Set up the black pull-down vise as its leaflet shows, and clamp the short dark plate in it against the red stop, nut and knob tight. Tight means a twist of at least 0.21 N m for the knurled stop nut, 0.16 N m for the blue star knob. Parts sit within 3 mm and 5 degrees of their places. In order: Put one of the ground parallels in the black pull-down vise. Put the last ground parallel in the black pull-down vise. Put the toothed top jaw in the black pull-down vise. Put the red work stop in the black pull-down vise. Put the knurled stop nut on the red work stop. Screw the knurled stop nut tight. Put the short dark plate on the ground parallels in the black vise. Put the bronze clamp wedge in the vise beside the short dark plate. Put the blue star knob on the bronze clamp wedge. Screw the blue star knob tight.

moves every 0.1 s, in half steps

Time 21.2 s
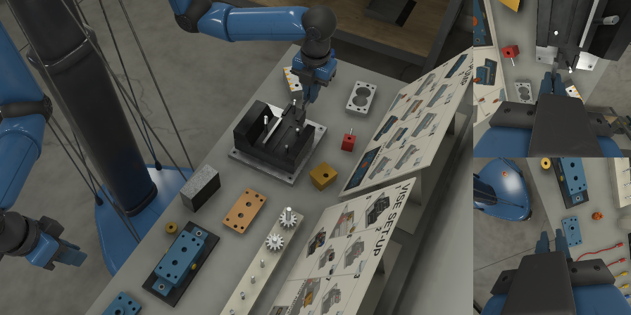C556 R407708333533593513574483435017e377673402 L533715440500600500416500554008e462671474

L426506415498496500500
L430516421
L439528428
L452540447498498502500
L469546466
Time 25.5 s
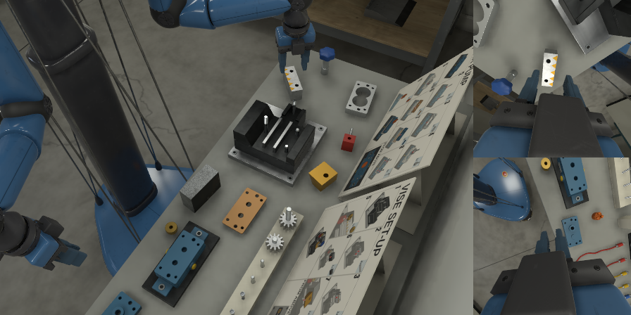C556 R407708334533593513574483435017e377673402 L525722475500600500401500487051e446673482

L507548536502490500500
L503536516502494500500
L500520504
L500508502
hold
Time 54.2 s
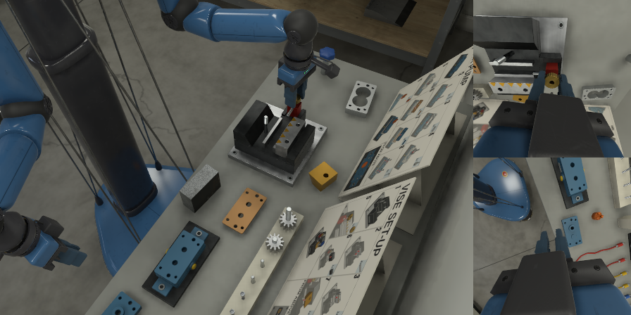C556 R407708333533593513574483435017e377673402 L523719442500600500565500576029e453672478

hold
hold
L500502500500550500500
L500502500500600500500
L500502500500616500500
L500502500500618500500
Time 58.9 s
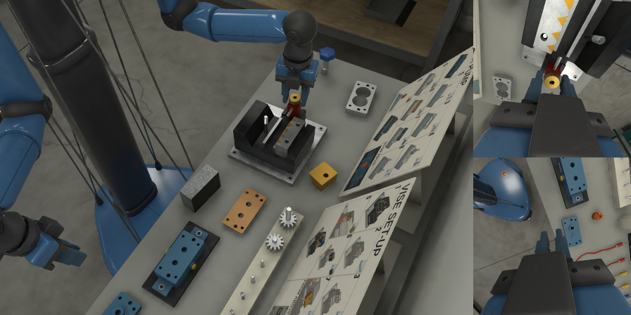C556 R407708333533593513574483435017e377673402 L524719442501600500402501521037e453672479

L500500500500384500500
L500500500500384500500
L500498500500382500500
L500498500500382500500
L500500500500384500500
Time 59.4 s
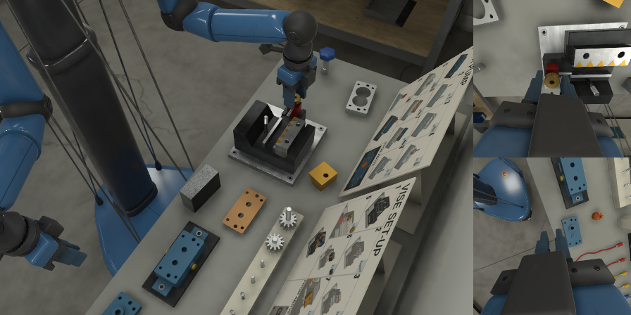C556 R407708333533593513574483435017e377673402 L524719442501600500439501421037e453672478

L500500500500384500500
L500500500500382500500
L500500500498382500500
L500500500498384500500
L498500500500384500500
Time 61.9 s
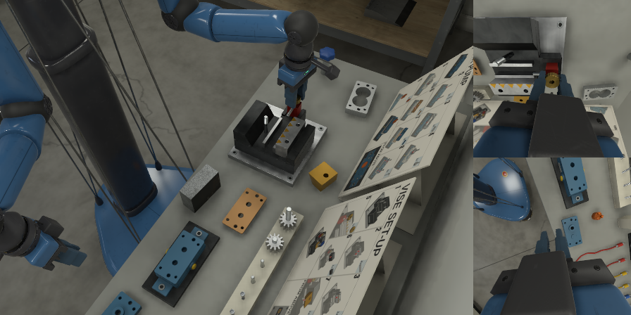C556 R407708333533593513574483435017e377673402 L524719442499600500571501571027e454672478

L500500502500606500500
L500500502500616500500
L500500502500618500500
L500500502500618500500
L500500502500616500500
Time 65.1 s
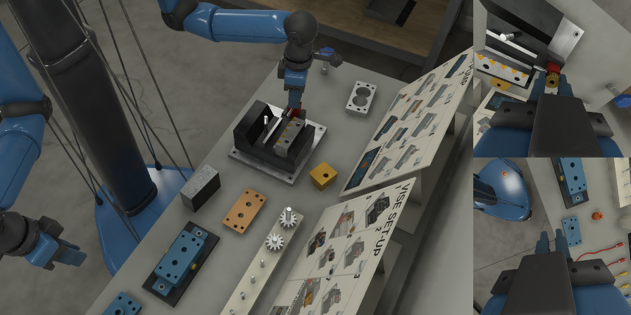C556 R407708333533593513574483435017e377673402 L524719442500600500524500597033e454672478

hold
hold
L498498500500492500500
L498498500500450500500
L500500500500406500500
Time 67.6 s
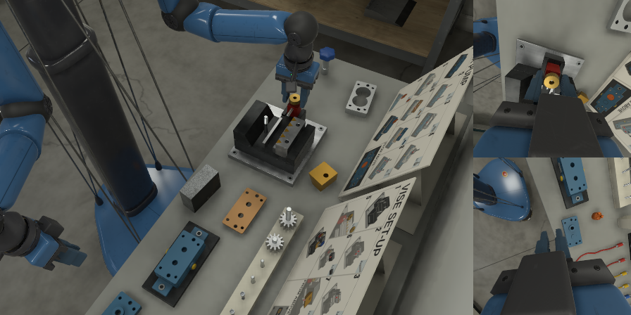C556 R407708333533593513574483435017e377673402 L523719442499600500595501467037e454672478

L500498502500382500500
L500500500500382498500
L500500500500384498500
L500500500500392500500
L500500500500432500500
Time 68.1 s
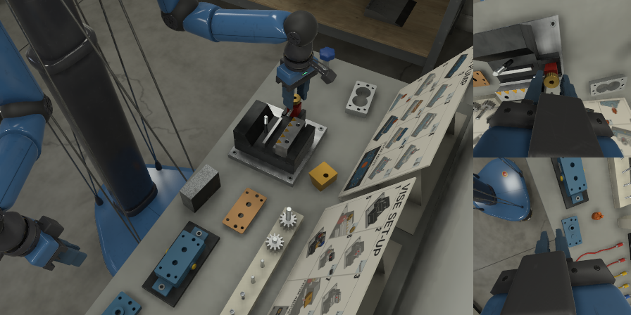C556 R407708333533593513574483435017e377673402 L524719442500600500572500569037e454672478

L500500500500476500500
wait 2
L500498500500502500463
hold
L500500500500500500500
hold
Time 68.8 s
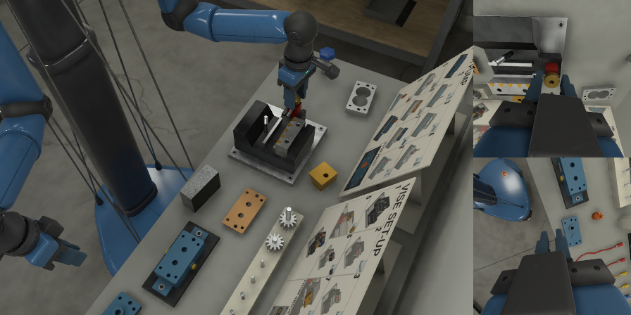C556 R407708333533593513574483435017e377673402 L524719442500600500565500576034e454672478

hold
hold
L500498500500508500500
L500498500500550500500
L500500500500594500500
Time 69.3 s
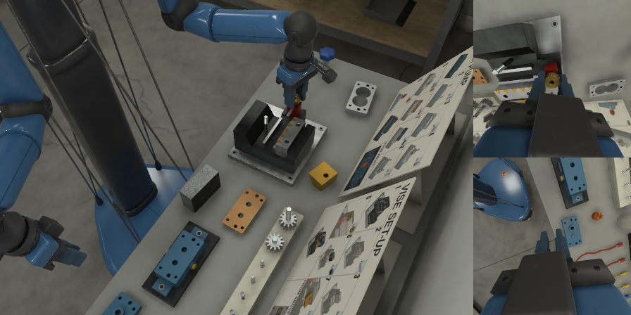C556 R407708333533593513574483435017e377673402 L524719442500600500583500556029e454672478

L500500502500612500500
L500500502500616500500
L500500502500618500500
L500500502500618500500
L500500502500616500500
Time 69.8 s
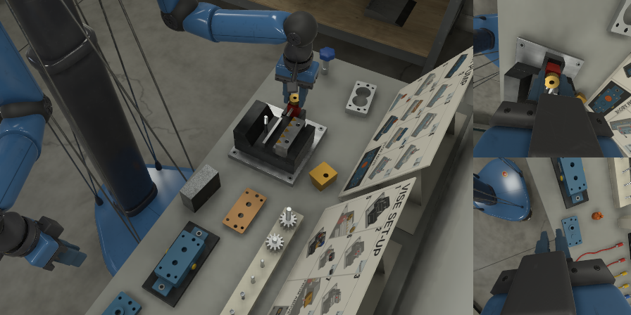C556 R407708333533593513574483435017e377673402 L523719442500600500587500451029e453672478

L500500502500616500500
L500500502500616500500
L502500502500618500500
L502500500500618500500
L502500500500618500500
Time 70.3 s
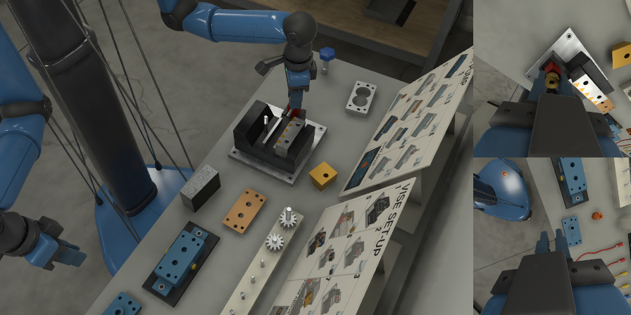C556 R407708333533593513574483435017e377673402 L523719442500600500505500400029e453672478

L502500500500618500500
L502500500500616500500
L502500500500616500500
L502500500500618500500
L502500500500618500500
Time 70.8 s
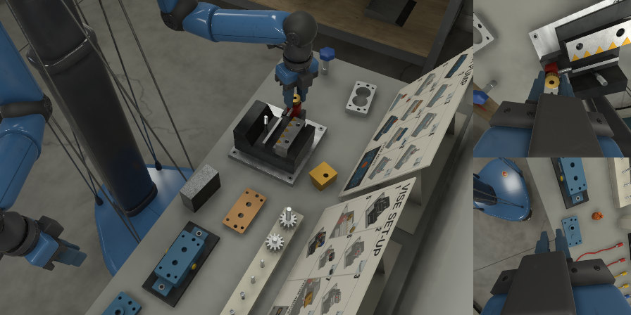C556 R407708333533593513574483435017e377673402 L523719442500600500408500462029e453672479

L502500500500616500500
L500500500500618500500
L500500500500618500500
L500500500500616500500
L500500500500616500500
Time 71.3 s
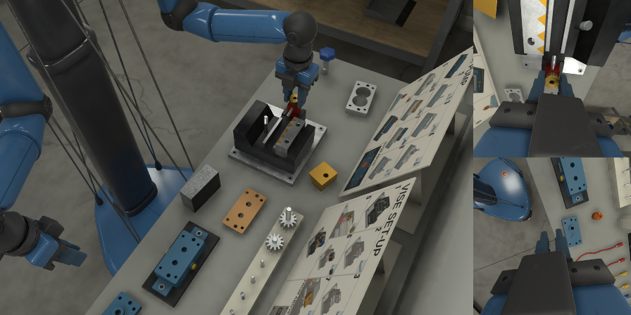C556 R407708333533593513574483435017e377673402 L524719442500600500418500557029e453672479

L500500500500618500500
L500500500500618500500
L500500500500618500500
L500500500500610500500
L500500500500568500500
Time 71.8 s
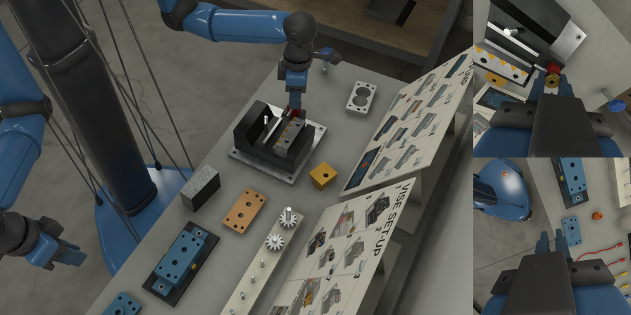C556 R407708333533593513574483435017e377673402 L524720442500600500519500598029e453672479

hold
L500500500500504500500
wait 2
L500500500500500500514
L500500500500500500508
hold
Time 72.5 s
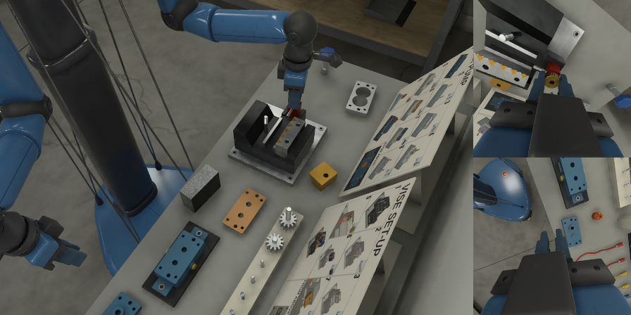C556 R407708333533593513574483435017e377673402 L524720442500600500524500597033e453672479

hold
L500498500500492500500
L500498500500450500500
L500500500500406500500
L500500500500386500500
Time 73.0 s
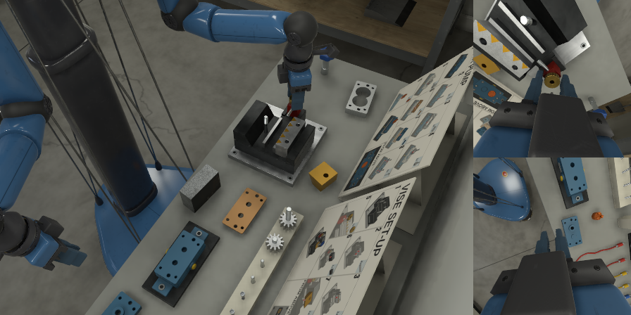C556 R407708333533593513574483435017e377673402 L524720442500600500476500597037e453672478

L500500502500384500500
L500500502500384500500
L500500500500382500500
L500498500500382500500
L500498500500384500500
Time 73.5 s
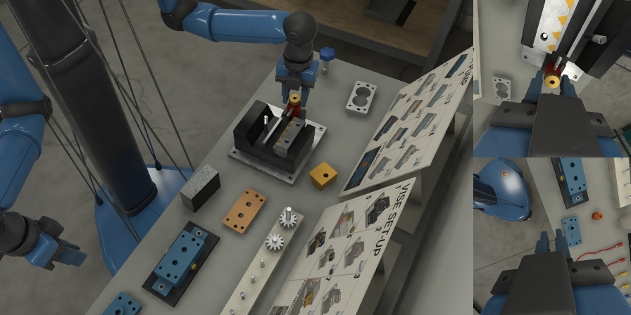C556 R407708333533593513574483435017e377673402 L524719442500600500405500532037e453672479

L500500500500382500500
L498500500500382500500
L500500500500384500500
L500500500500384500500
L500500500500382500500
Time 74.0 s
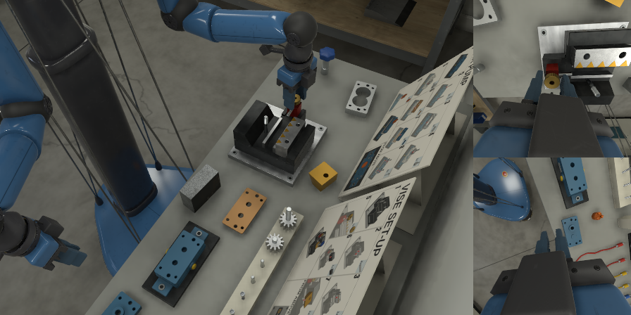C556 R407708333533593513574483435017e377673402 L524720442500600500439501421037e453672479

L500498500500382500500
L500498500500384500500
L500500500500384500500
L498500500500384500500
L498500500500382500500
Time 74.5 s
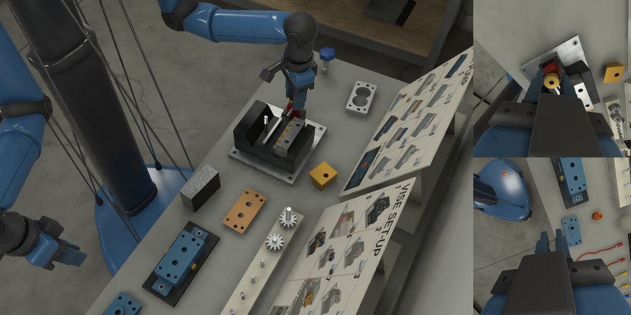C556 R407708333533593513574483435017e377673402 L524719442500600501533501406037e454672478

L500500500500382500500
L500500500500384500500
L500498500500384500500
L500500502500382498500
L500500500500382498500
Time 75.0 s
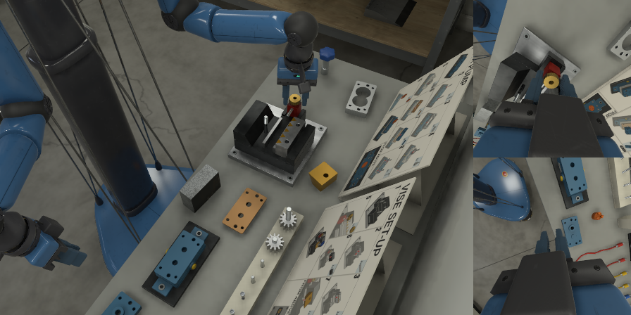C556 R407708333533593513574483435017e377673402 L524720442500600500599500489037e454672478

L498500500500382500500
L500498500500384500500
L500498500500392500500
L500500500500432500500
L500500500500476500500
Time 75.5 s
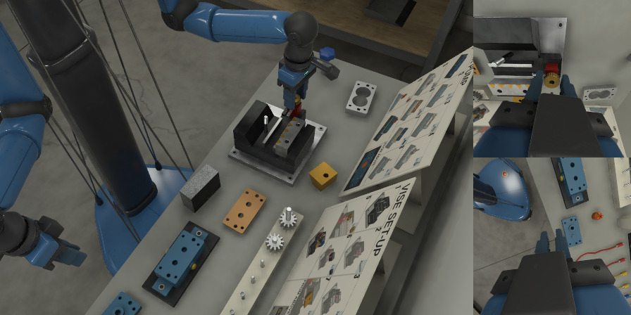C556 R407708333533593513574483435017e377673402 L524720442499600500565500576037e454672478

hold
hold
L500500500500500500463
hold
hold
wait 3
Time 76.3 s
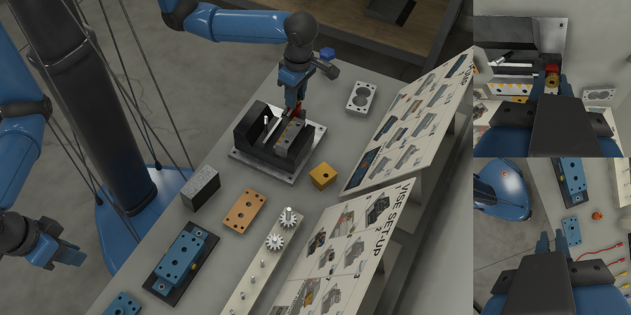C556 R407708333533593513574483435017e377673402 L523720442499600500565500576028e454672478

L500500500500508500500
L500500500500550500500
L500500500500594500500
L500500502500614500500
L500500502500618500500
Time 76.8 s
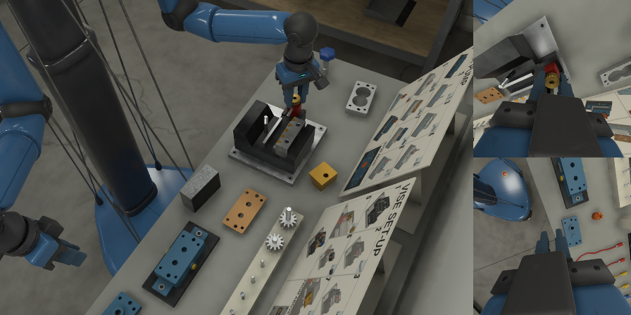C556 R407708333533593513574483435017e377673402 L523720442500600500596500527028e454672478

L500500500500616500500
L500500500500616500500
L500500500498618500500
L500500500500618500500
L500500500500618500500
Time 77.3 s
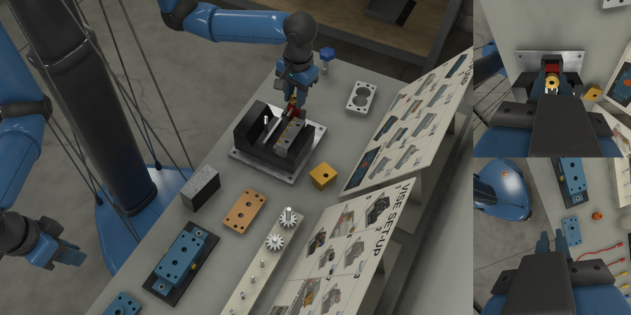C556 R407708333533593513574483435017e377673402 L523720442500600500566500425027e453672478

L500500500500616500500
L500500500500616500500
L500500500500618500500
L500500500500618500500
L500500500500618500500
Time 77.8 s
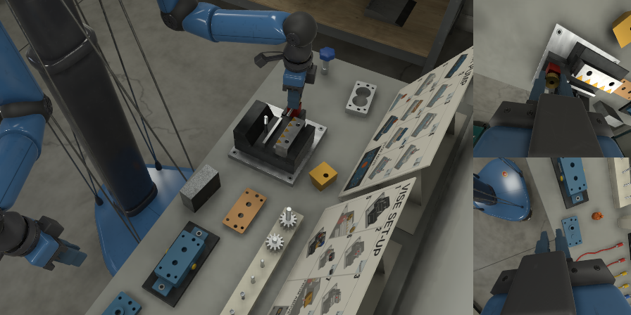C556 R407708333533593513574483435017e377673402 L523720442500600500472500404027e453672479

L500500500500616500500
L500500500500616500500
L500500500500618500500
L500500500500618500500
L500500500500616500500
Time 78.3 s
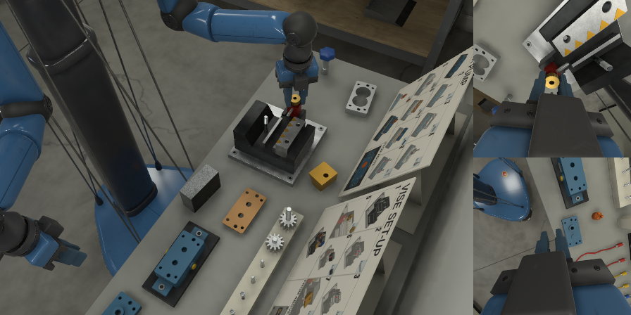C556 R407708333533593513574483435017e377673402 L523720442500600500400500494027e453672479

L500500500500618500500
L500500500500618500500
L500500500500616500500
L500500500500616500500
L500500500500618500500
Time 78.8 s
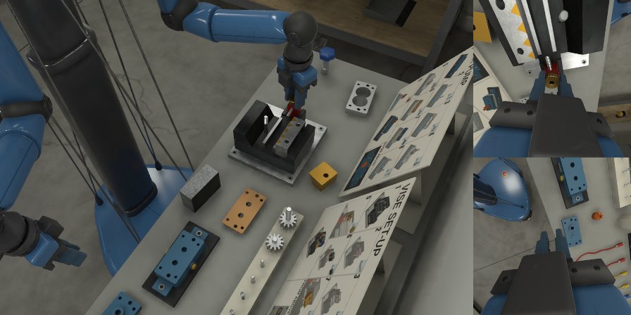C556 R407708333533593513574483435017e377673402 L523720442500600500451500587027e453672479

L500500500500618500500
L500500500500610500500
L500500500500568500500
hold
hold
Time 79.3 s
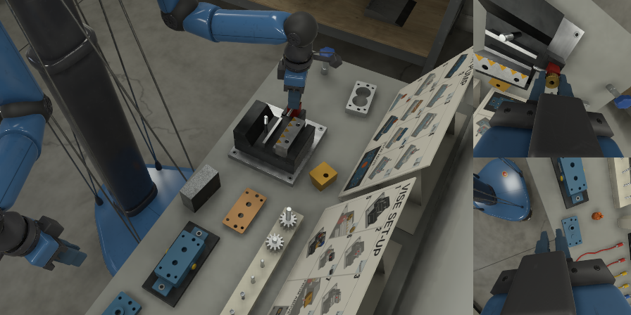C556 R407708333533593513574483435017e377673402 L523720442500600500523500597027e453672478

L500500500500500500500
L500500500500500500515
L500500500500500500510
hold
hold
hold
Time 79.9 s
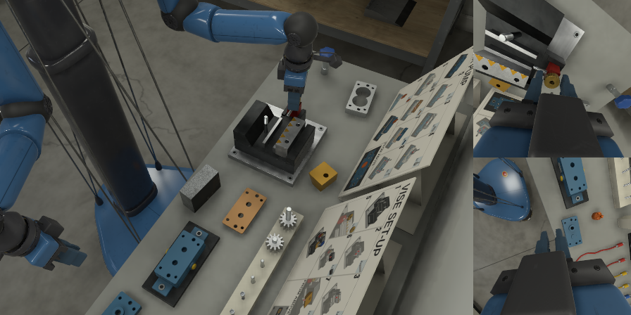C556 R407708333533593513574483435017e377673402 L523720442500600500523500597037e453672478

hold
L500498500500492500500
L500498500500454500500
L500500500500414500500
L500500500500396500500
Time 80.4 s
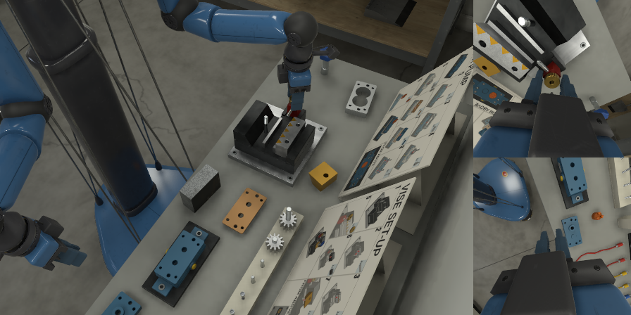C556 R407708333533593513574483435017e377673402 L523720442500600500479500598037e453672478

L500500502500392500500
L500500502500392500500
L500500500500392500500
L500498500500392500500
L500498500500392500500
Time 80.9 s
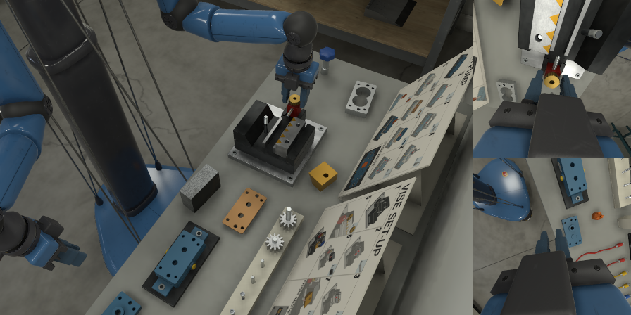C556 R407708333533593513574483435017e377673402 L524720442500600499405500532037e453672479

L500500500502392500500
L500500500500392500500
L500500500500392500500
L500500500500392500500
L500500500500392500500
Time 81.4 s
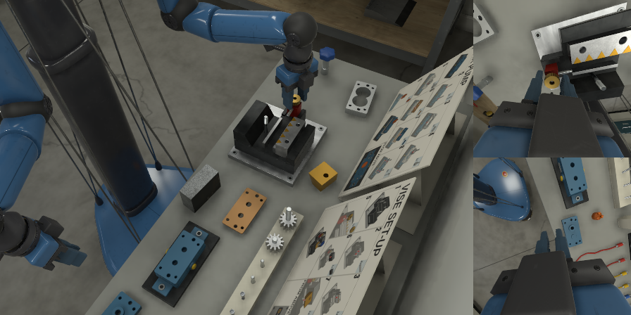C556 R407708333533593513574483435017e377673402 L524720442501600500424501435037e453672479

L500498500500392500500
L500498500500392500500
L500500500500398500500
L500500500500438500500
L500500500500478500500
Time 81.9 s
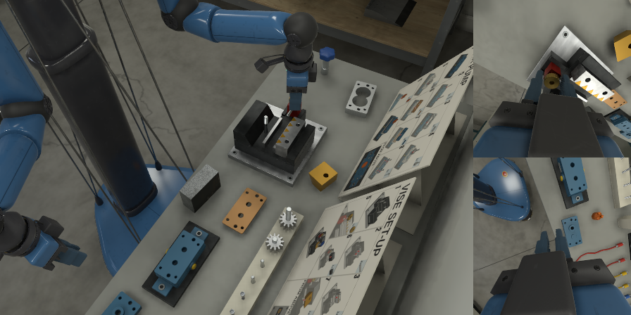C556 R407708333533593513574483435017e377673402 L524720442500600501493501400037e453672478

hold
hold
L500500500500502500463
hold
hold
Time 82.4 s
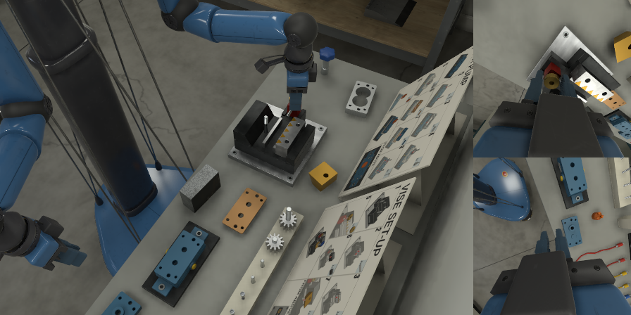C556 R407708333533593513574483435017e377673402 L524720442500600501493501400035e454672478

hold
hold
hold
L498498500498506500500
L498498500498542500500
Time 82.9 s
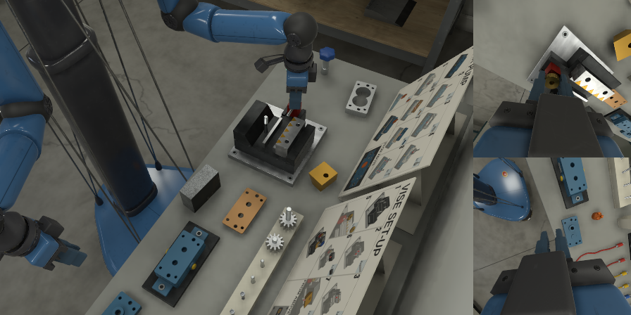C556 R407708333533593513574483435017e377673402 L524720442500600500491500400028e453672478

L500498500500582500500
L500500500500598500500
L500500500500602500500
L500500500500602500500
L500500502500602500500
